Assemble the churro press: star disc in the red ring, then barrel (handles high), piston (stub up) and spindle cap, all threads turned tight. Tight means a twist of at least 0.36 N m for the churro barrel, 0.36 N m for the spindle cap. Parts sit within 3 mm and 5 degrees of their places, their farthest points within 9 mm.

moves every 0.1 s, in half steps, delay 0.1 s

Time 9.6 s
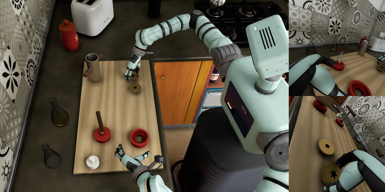C551 R496730469501600500436500423049t513509605i518570605m503570605e574680520 L499707354518555582598500478081t513514602i518408603m503407604e575700274

R502496500t501509499i500493499m500496499
Rt501507500i499494500m500497500
Rt501510499i499493499
R504496500t501515498i499490499m501496499
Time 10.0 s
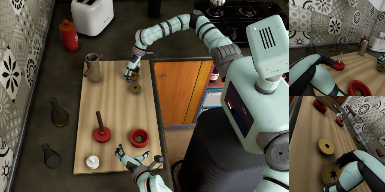C551 R495730469501600500436500423050t513507605i518570605m503570605e574680520 L499707354518555582598500478081t513514602i518408603m503407604e575700274

Rt501523497i499486499m501493499
Rt501524496i499484498m501492498
R502482498t501520497i499486498m500493499
R502458498t501518498i500487499m500494499
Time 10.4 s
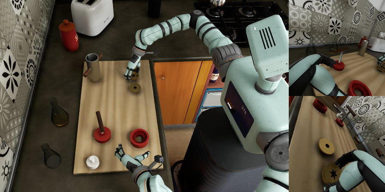C551 R496729469501600500436500423049t513509604i518570605m503570605e574680520 L499707354518555582598500478081t513514602i518408603m503407604e575700274

R507448480500506500500t501517498i500488499
R510462438500514500500t501516498i500489499
R512480404500518502500m501495499e462472487
R515490392500520502500t501515499i499490499e448508481 Le498498502
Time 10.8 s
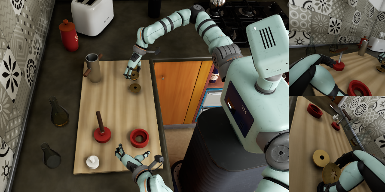C551 R496721460501600500431501428049t513508604i518570605m503570605e572672520 L499707354518555582598500478081t513514602i518408603m503407604e575700274

R515492390500520500500e435544474
R515492388498520500500
R515494388498520500500
R515492388498520502500
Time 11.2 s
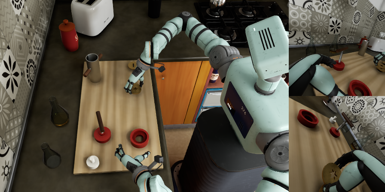C551 R499721436501600500420501440049t512508605i518570605m504570605e558678514 L499708354519555582598499478081t513514602i518408603m503407604e574700274

R515490388498520502500
R515490390500522500500
R515492390500522500500
R515492390498520502500e425522386
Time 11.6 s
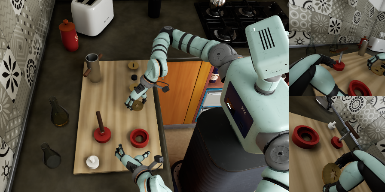C551 R501720411500600501412501453049t512508605i518570605m504570605e537688497 L499707354518555582598500478081t513514602i518408603m503407604e574700274

R515494392498520502500
R515494394498520500500
R512494404500518500500
R510496426500514500500
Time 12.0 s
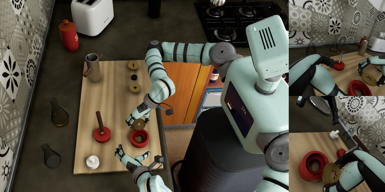C551 R504719387500600500406500467049t512508605i518570605m504570605e522690471 L499707354518555582598500478081t513514602i518408603m503407604e575700274

R507496454498510502500
R506496482
R504496500498500500500
hold
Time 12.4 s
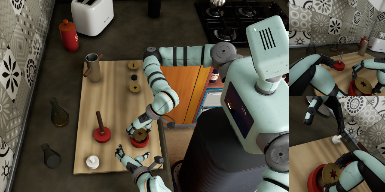C551 R504719378499600501404499473049t512508605i518570605m504570605e518687458 L499707353518554582598500478081t513514602i518408603m503407604e575700274

hold
hold
hold
hold
